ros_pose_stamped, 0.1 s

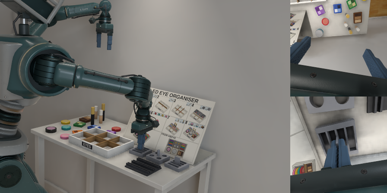R 512 -126 35, 0 0 -100, -93 -36 0, 3. L 511 283 452, 0 0 -100, 0 100 0, 110. Base. Camera -296 -1292 604, 56 80 -23, 83 -56 7
right_pose: {position: {x: 0.5120, y: -0.1261, z: 0.0345}, orientation: {x: 0.826, y: -0.564, z: -0.001, w: 0.001}}
right_gripper: {position: 0.0029}
left_pose: {position: {x: 0.5111, y: 0.2831, z: 0.4521}, orientation: {x: 0.000, y: 1.000, z: 0.000, w: 0.001}}
left_gripper: {position: 0.1100}
base: {forward: 0.0000, left: 0.0000, turn_left: 0.000}

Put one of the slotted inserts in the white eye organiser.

right_pose: {position: {x: 0.5116, y: -0.1253, z: 0.0496}, orientation: {x: 0.826, y: -0.564, z: -0.001, w: 0.001}}
right_gripper: {position: 0.0001}
left_pose: {position: {x: 0.5111, y: 0.2832, z: 0.4522}, orientation: {x: 0.000, y: 1.000, z: 0.000, w: 0.001}}
